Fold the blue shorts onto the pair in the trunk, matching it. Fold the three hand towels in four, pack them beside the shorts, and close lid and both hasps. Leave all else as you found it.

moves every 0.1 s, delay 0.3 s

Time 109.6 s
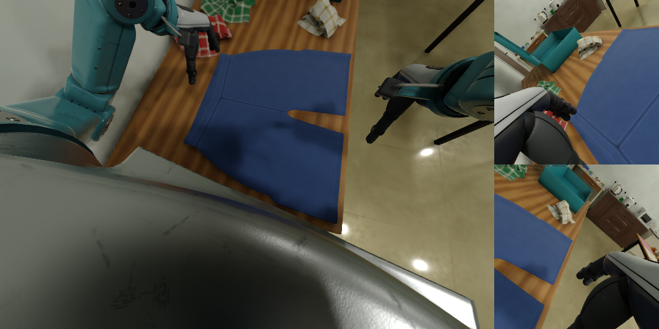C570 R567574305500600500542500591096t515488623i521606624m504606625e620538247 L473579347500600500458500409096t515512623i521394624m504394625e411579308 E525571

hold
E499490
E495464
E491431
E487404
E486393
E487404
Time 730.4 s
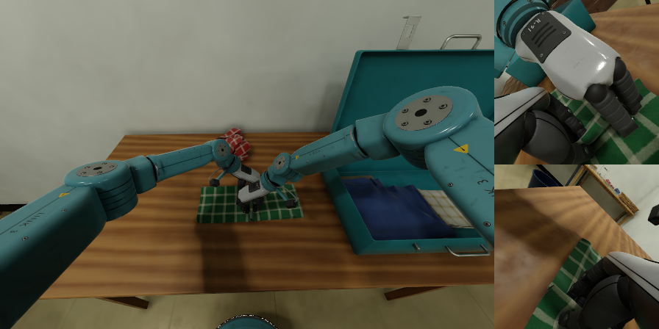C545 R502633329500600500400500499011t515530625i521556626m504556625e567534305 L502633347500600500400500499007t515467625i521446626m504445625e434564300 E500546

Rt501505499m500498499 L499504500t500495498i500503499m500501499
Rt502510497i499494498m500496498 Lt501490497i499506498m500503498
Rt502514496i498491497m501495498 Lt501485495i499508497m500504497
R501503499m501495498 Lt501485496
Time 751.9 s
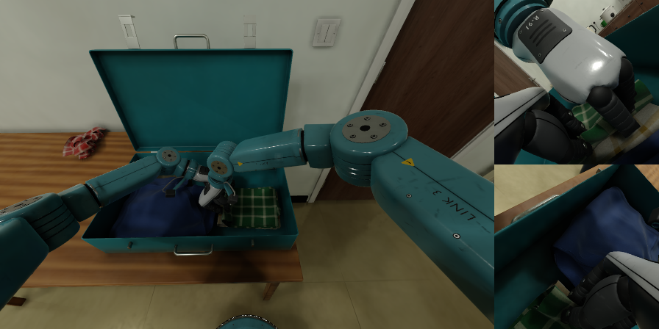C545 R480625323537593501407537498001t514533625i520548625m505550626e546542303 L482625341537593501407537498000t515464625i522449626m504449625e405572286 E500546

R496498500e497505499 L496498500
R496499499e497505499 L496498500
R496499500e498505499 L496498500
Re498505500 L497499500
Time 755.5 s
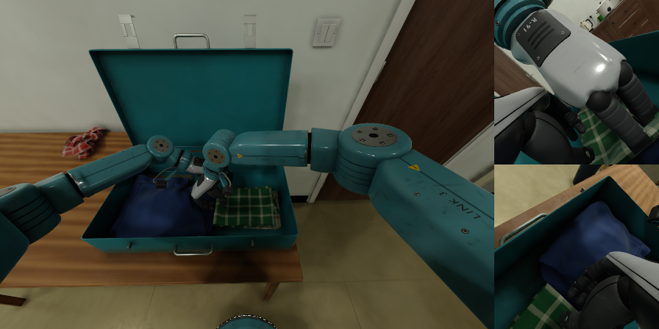C545 R475615323530595500405530498020t515529624i521564625m504565625e550547303 L477615341530595501405530498021t515471624i521436625m504435625e400565286 E500546

L500498500500500501500
L500499500
hold
hold
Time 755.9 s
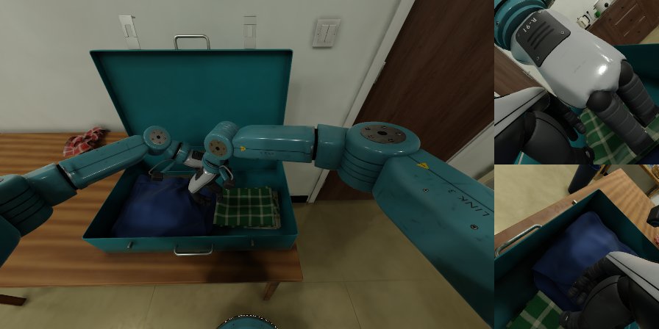C545 R474611324526597500403526498020t515529624i521564625m504565625e552547304 L476611342526597501403526498021t515471624i521436625m504435625e399561287 E500546

hold
R506490497501501501500 L496491499499497501500t500506500i500493500m500494500
R512481494501503503500 L492481497499493501500t500512500i500488500m500488500
R514477493500504504500 L490476496500492502500t500516500i500483500m500485500
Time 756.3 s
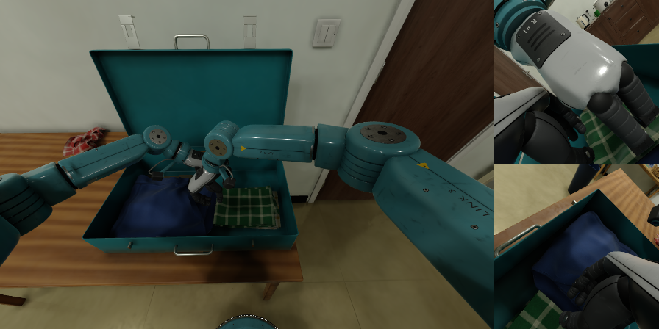C545 R474611324526597500403526498020t515529624i521564625m504565625e551546304 L476610342525597501403525498021t515471624i521436625m504435625e398561287 E500546

R513478493500503503500 L490478496500492502500i500488500m500488500
R512479493500503503500e520484501 L490479497499492502500
R511479492500502503500e515452499 L490478497499492502500t500503500
R516474492500504504500e512420492 L488473496499490503500e485478492
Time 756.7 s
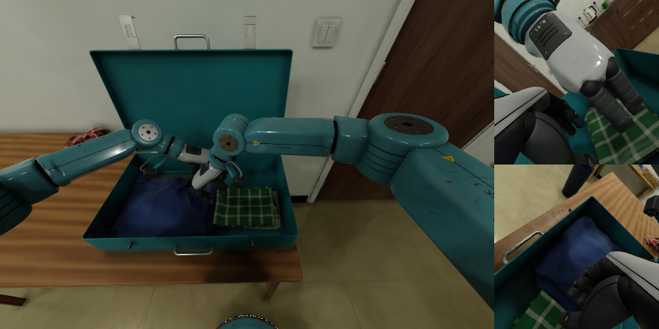C545 R478603321522598500402522502020t515529624i521564625m504565625e559543305 L473603341523597503403523489046t515483624i521422625m504423625e394557286 E500546

R523467492500507505500e515415482 L485468495499487503500e483473489
R527465491500508506500e520432477 L484466494498484504500
R527468491500507507500e526451476 L485469493498483504500
R526471492500507505500e524460475 L485473493498483504500
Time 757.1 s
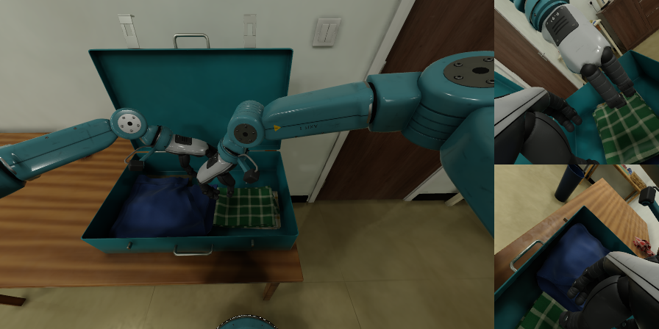C545 R484593318517599500402517507020t515529624i521564625m504565625e566524303 L468592339519598505405519475054t515488624i521419625m504419625e388550282 E500546

R525474492500507503500e520464474 L486476493498483503500
R524475492500507502500e518469474 L486476493497483502500
R524476492500508502500e518474474 L486478493497483502500
R524478493500508501500e519477473 L487479493497483502500
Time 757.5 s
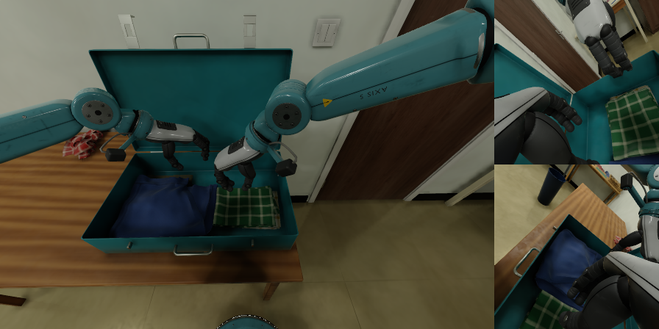C545 R495579314508600499402508518020t515529624i521564625m504565625e575500293 L461580336512599506413513452055t515488624i521419625m504419625e381540276 E500546

R524479494501508501500e519480473 L488480493498483502500
R523480494501507501500e519483473 L489482492498482502500
R523482494500507501500e518485473 L490484492497482502500
R523484495500508501500e518489474 L490486493497483503500
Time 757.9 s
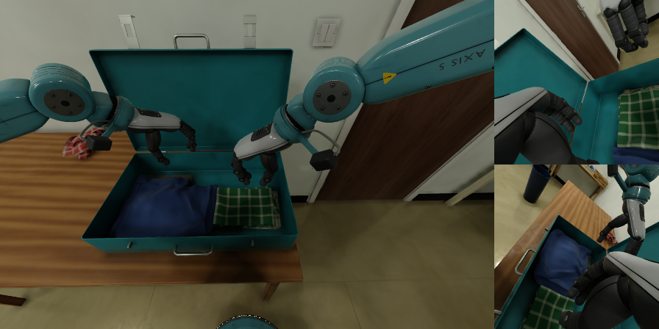C545 R505570311505600499404505529020t515529624i521564625m504565625e583488282 L455571333508600505428509432055t515488624i521419625m504419625e377534271 E500546

R523486496500508502500e518491475 L490488493497483503500
R521489496500507502500e515493477 L492491492497484502500
R518492497500506501500 L493494493498486502500
R514495498500505500500 L495497495498489502500
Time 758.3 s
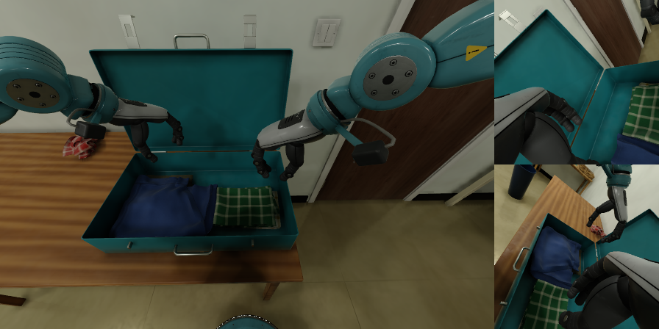C545 R515562309502600500408502540020t515529624i521564625m504565625e591482270 L451564330503600503447504415055t515488624i521419625m504419625e376530269 E500546

R511497500500504500500 L497498496499492501500
R507499500 L499499498499495501500
L499500499
R500500500500500500500
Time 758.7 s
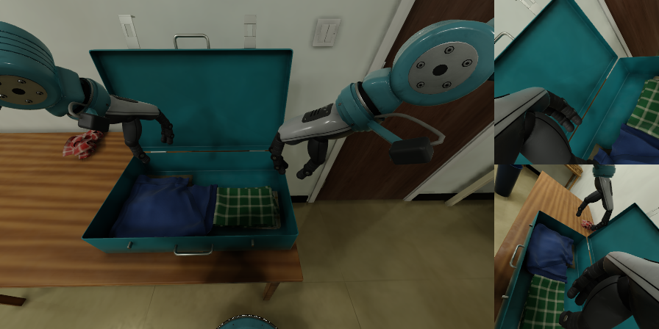C545 R522559308500600500412500547020t515529624i521564625m504565625e597480262 L448562327501600500464500407055t515488624i521419625m504419625e376527268 E500546

L499500500500500500500
L500500500
hold
hold
R499500500500500501500
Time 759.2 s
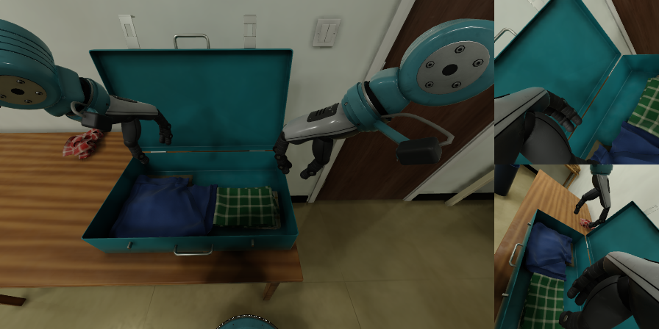C545 R523559308500600500412500548020t515529624i521564625m504565625e598479261 L447562327500600500467500405055t515488624i521419625m504419625e376527269 E500546

R496498499500500503500e501500500
R492497497499499506500e502502501
R488495496498498509500e505505502
R486492497498499511500e508508504
R483489498498499514500e510509505
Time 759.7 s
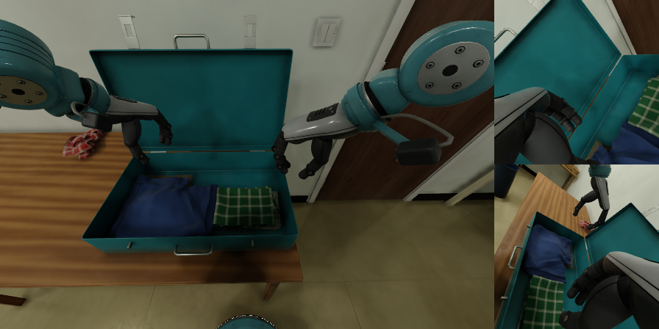C545 R522559307497600500412498548020t515529624i521564625m504565625e598480261 L448562327500600500467500405055t515488624i521419625m504419625e376527269 E500546

R482487498498500516500e511511506
R482484501498501518500e512514506
R484481504498503519500e514516505
R487479508499506519500e515517505
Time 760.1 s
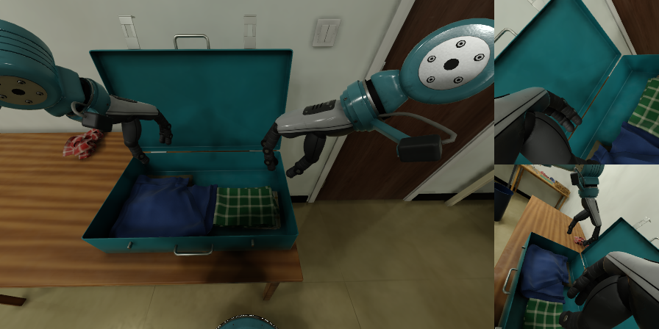C545 R515555306480598497413484547020t515529624i521564625m504565625e601482262 L448562327500600500467500405055t515488624i521419625m504419625e376527269 E500546

R491479512499508519500e516519505
R495480516499511518500e516520505
R501483521498513517500
R507486522497515514500
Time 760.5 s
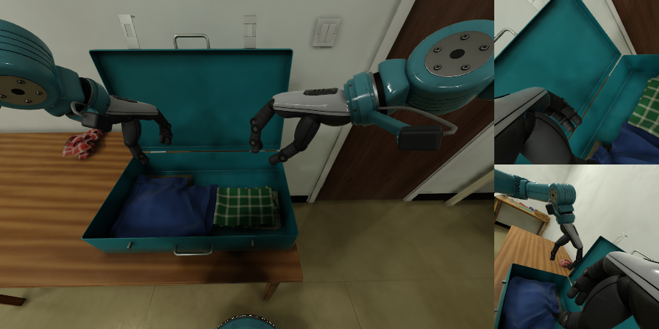C545 R507546308454589497423463552020t515529624i521564625m504565625e606488264 L448562327500600500467500406055t515488624i521419625m504419625e376527269 E500546

R513492523496516511500e516522500
R517498522494516508500e517525500
R522506522491518506500e518527499
R525513518489516503500e517525497
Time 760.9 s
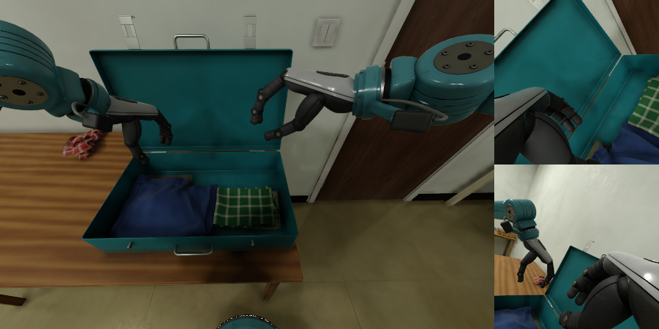C545 R508539317436577505445450567020t515529624i521564625m504565625e612496266 L448562327500600500467500405055t515488624i521419625m504419625e376527269 E500546

R524517511488513500500e514522496
R523520505487510498500e512520495
R521522499486508497500e512519494
R519521494486505497500e510518494
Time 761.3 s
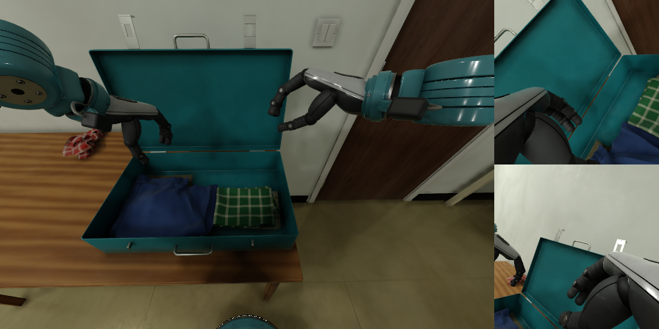C545 R516542325433573510465457583020t515529624i521564625m504565625e619506265 L448562327500600500467500405055t515488624i521419625m504419625e376527269 E500546

R516520490486502497500e509514493
R513519487486500497500e506513495
R510516485487499498500e508512493
R508513484489498499500e505509494
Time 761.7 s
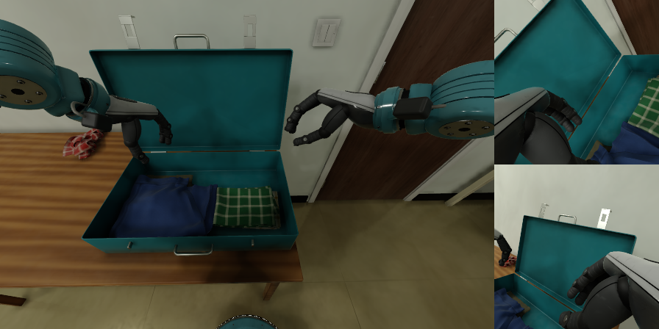C545 R525551324437577502473476593020t515529624i521564625m504565625e624514263 L448562327500600500467500405055t515488624i521419625m504419625e376527269 E500546

R506510485491497499500e504507495
R505508488492497499500e504507496
R503505491494497500500
R502503494
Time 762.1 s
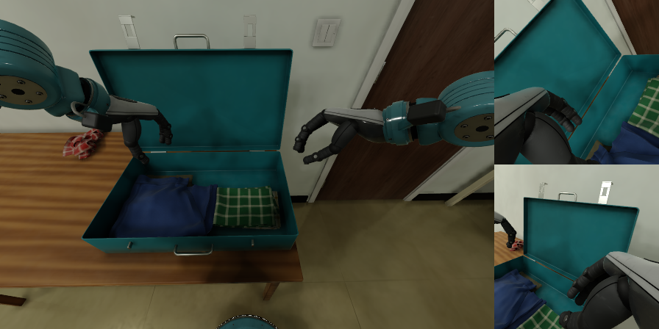C545 R529557317439578487471493595020t515529624i521564625m504565625e627519260 L448562327500600500467500405055t515488624i521419625m504419625e376527269 E500546

R501501497498499500500
hold
R500500500500500500500
hold
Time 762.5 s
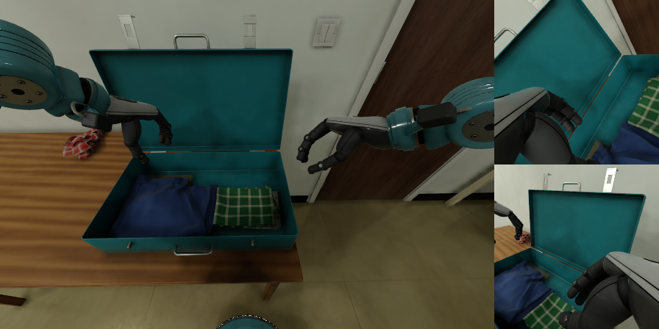C545 R531559313439577480467499595020t515529624i521564625m504565625e628521258 L448562327500600500467500405055t515488624i521419625m504419625e376527269 E500546

hold
B500502500
B500506500
B500513500
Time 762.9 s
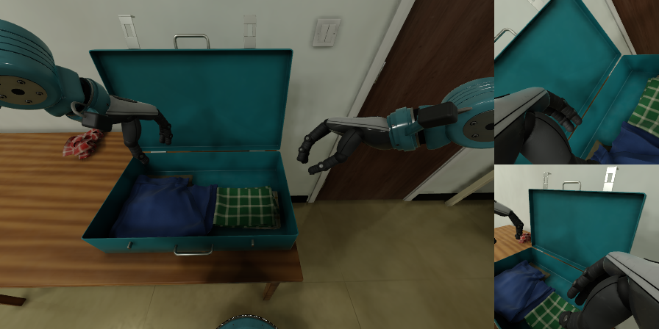C545 R531559313439577479467500595020t515529624i521564625m504565625e628521258 L448562327500600500467500405055t515488624i521419625m504419625e376527269 E500546

B499519499
B499526499
B499532499
B499538499
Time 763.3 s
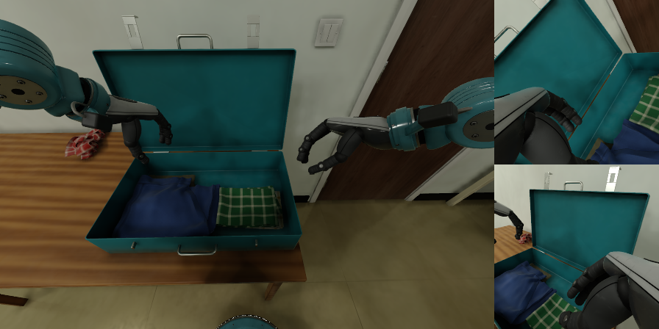C545 R531559313439576479467500595020t515529624i521564625m504565625e629521258 L448562327500600500467500405055t515488624i521419625m504419625e377527269 E500546

B499543498
R499500500 B498548498
B498553498
B498558498
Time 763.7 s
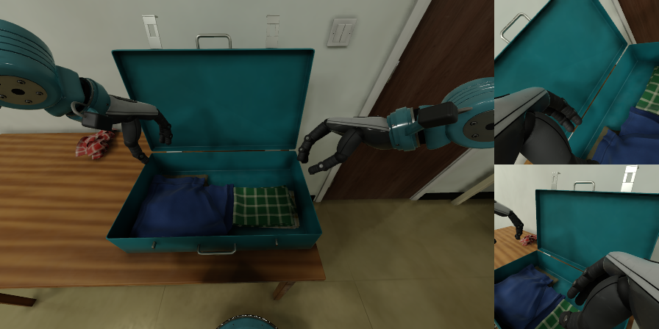C545 R531559313439577479467500595020t515529624i521564625m504565625e630521258 L448562327500600500467500405055t515488624i521419625m504419625e378527269 E500546

B498562498
B498565498
B498567498
B498569498
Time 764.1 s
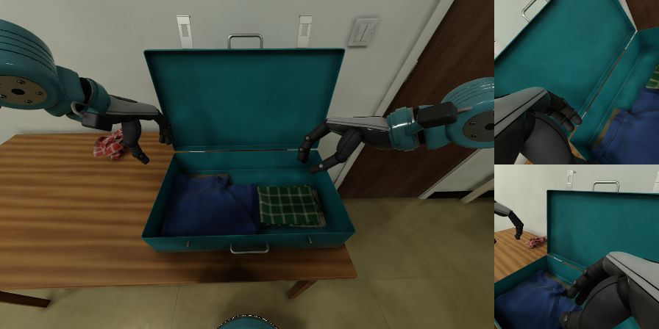C545 R531559313439577479467500595020t515529624i521564625m504565625e631521259 L448562327500600500467500405055t515488624i521419625m504419625e379527269 E500546

B498571498
B498572497
B498573497
B498573498
